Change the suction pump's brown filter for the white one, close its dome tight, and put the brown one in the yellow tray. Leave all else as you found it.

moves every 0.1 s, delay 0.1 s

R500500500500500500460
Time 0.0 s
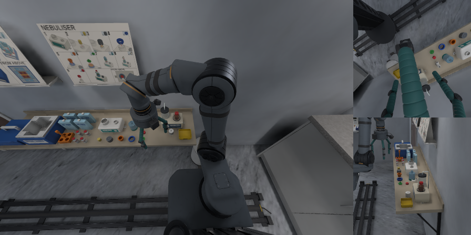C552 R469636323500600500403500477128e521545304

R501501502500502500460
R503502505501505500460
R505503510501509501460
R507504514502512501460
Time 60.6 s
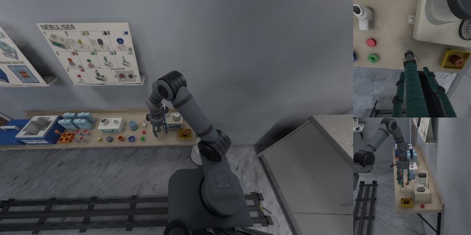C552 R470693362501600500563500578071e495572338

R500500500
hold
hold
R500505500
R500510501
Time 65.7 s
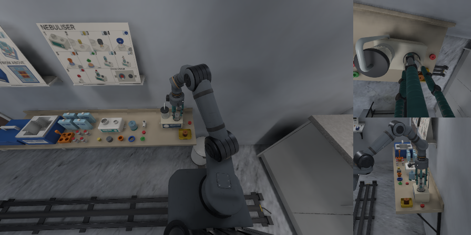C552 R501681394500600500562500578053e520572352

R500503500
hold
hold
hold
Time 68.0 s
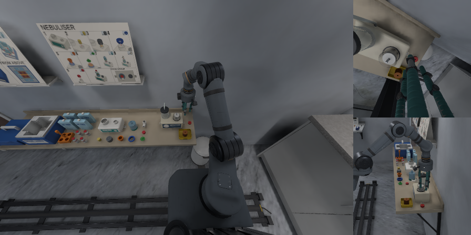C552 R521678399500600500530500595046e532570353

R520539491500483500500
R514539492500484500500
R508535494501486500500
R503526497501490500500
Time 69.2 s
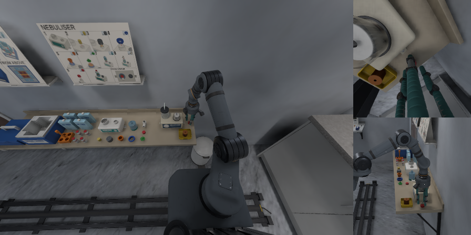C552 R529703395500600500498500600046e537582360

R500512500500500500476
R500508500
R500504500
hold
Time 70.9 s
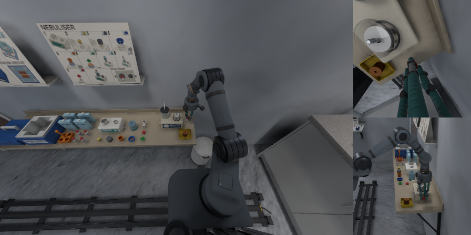C552 R526693398500600501476499597028e536578358

R486468513499483500500
R483468513500483500500
R482469511500483500500
R480469507500482500500
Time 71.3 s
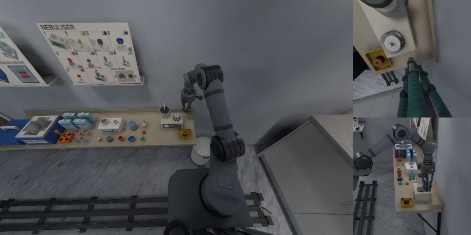C552 R520679403500600500451500587028e534574356

R479470503500482500500
R477472496500483499500
R476476489500483500500
R475483482500483500500
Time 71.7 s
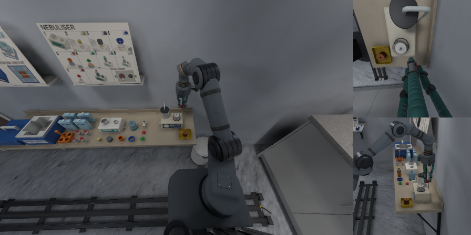C553 R510666403500600500430500571028e529571353

R477492479499484500500
R483505481499486500500
R490516487500488500500
R496519494500492500500
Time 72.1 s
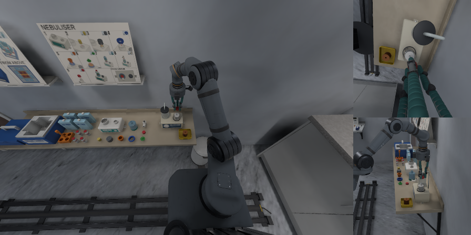C552 R502665396500600500416500554028e524567348

R498516498500496500500
R499509500500498500500
hold
hold
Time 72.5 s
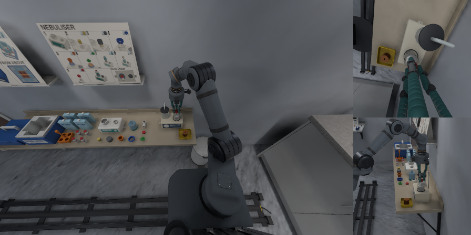C552 R501670394500600500412500548028e523568348

hold
hold
hold
R501502500
R501504500
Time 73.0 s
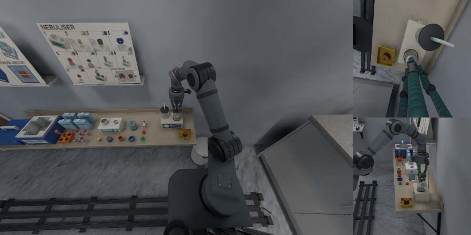C552 R501670395500600500412500548028e523568348

R500505500
R500505500
R500505499
R500505500
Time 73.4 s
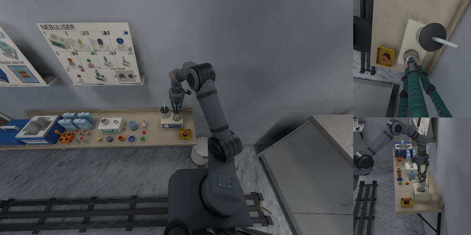C552 R501672395500600500412500548028e523569349

R500505500
R500505500
hold
hold
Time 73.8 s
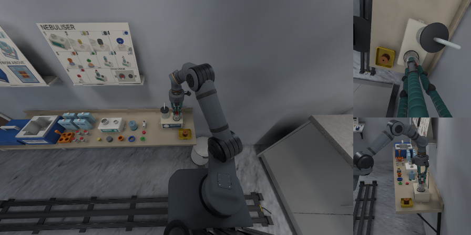C552 R501675395500600500412500548028e522570349

hold
R501501500500504500500
R500501500500511500500
R500501500500528500500
R500501500500545501500
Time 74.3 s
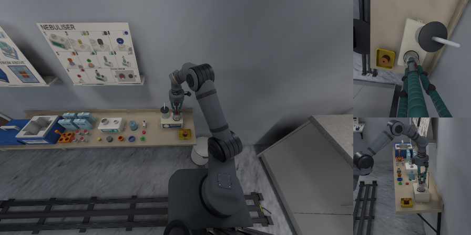C552 R501675395500600500416500555028e522570350

R501501500500554501500
R500501500500555500500
R500501500500555500500
R500501500500555500500
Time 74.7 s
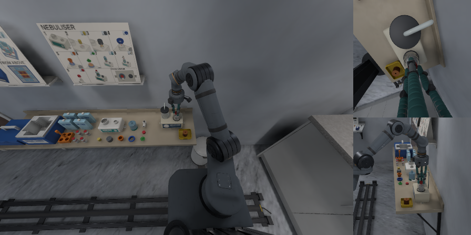C552 R501675395500600500475500597028e521570350

R500501500500555500500
R500501500500555500500e502500499
R500501500500555500500
R500501500501555500500
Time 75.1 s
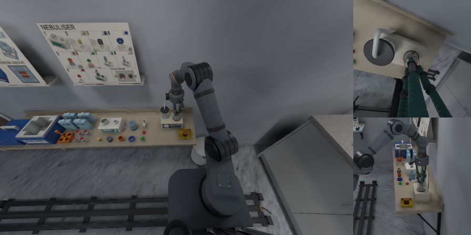C552 R501675395500600500554500584028e521569350

R500501500501555500500
R500501500501555500500
R500501500501555500500
R500501500501555500500
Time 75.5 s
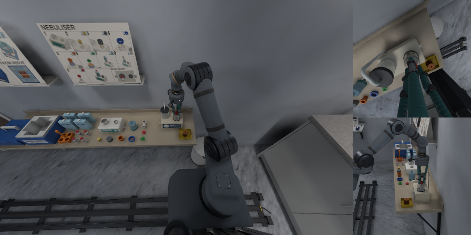C552 R501675395500600500599500517028e520569350

R500501500500555500500
R500501500500554500500
R500501500501554500500
R500501500500555500500
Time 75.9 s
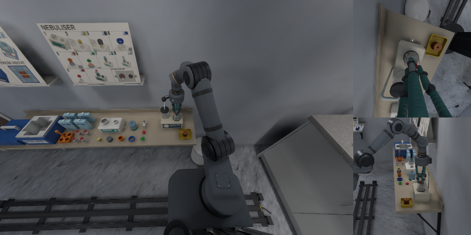C552 R501675395500600500579500439028e519568350

R500501500500555500500
R500501500500555500500
R500501500500555500500
R500501500500555500500
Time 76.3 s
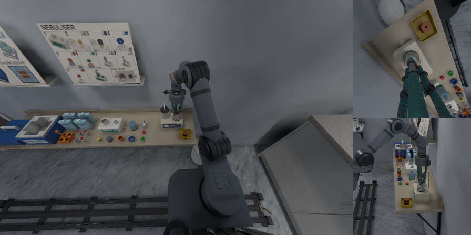C552 R501675395500600500509500400028e517568350

R500501500500555500500
R501501500500555500500
R501501500500555500500
R501501500500551500500
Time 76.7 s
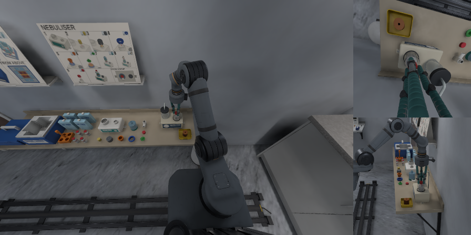C552 R501675395500600500433499426028e516567350

R500501500500532500500
hold
hold
hold
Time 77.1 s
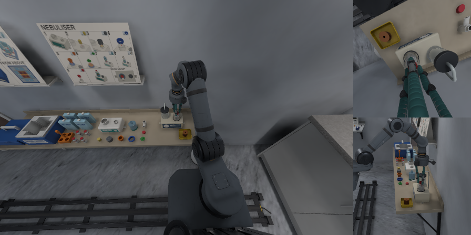C552 R501675395500600500406500467028e514567349

R501501500500496500510
R501501500500489500509
R501501500500471500500
R499499500500454500500
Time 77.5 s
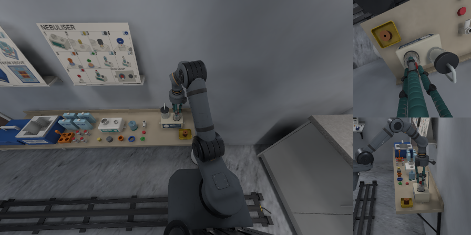C552 R501675394500600500408500460036e515567349

R499499500500447500500
R500500500500446500500
R500500501500445500500
R500500501500445500500
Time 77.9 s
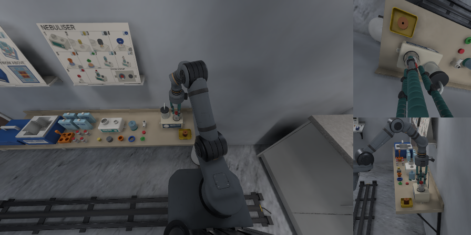C552 R501675394500600500460500408037e516567350

R500500500500446500500
R500500500500446501500
R500500500500446501500
R500500500500446500500
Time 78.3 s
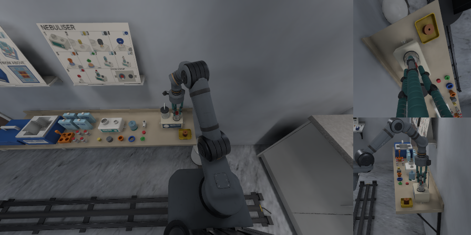C552 R501675395500600500540500408037e517567350

R500500500500445500500
R500500500499445500500
R500500500499445500500
R500500500500445500500
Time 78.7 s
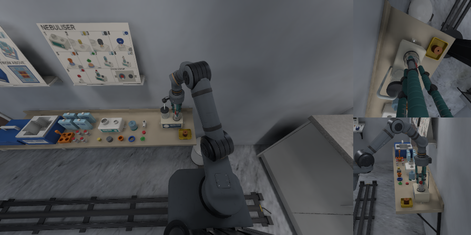C552 R501675395500600500594500467037e519568350

R500500500500446500500
R500500500500446500500
R500500500500445500500
R500500500500445500500
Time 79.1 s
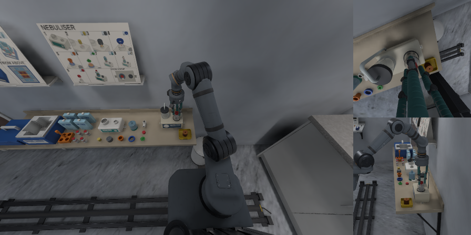C552 R501675395500600500589500547037e520569350

R500500500500446500500
R500500500500446500500
R500500500500445500500
R500500500500445499500
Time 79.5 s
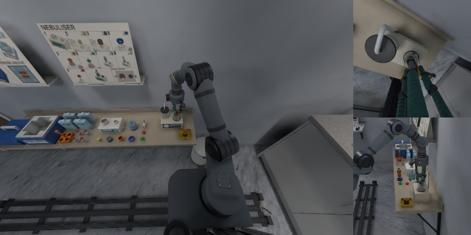C552 R501675395500600501526500597037e521569350

R500500500500445499500
R500500500499446500500
R500500500499445500500
R500500500500445500500
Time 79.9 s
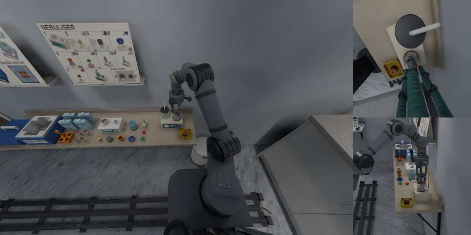C552 R501675395500600500446500584037e522570350

R500500500500445500500
R500500500500451500484
R500500501500475500500
R500500500500504500500
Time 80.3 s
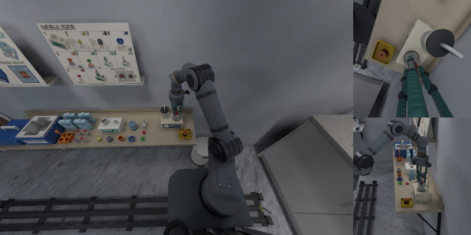C552 R501675395500600500402500521037e522571350

R500500500500531500500
R500500500500548500500e502501499
R500500500500555500500
R500500500500556500492
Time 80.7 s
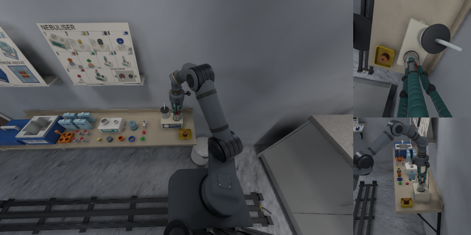C552 R501675395500600500415500553028e523571350

R500500500500555500500
R500500500500555500500
R500500500500556500500
R500500500500555500500
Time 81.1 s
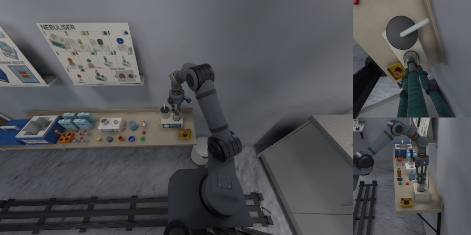C552 R501675395500600500483500599028e522570350

R500500500500555500500
R500500500500555500500
R500500500500555500500
R500500500500556500500
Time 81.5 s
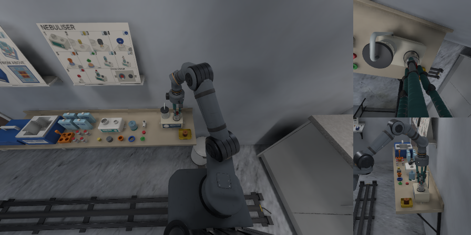C552 R501675395500600500561500579028e521570350

R500500500501555500500
R500500500500555500500
R500500500500556500500
R500500500500555500500
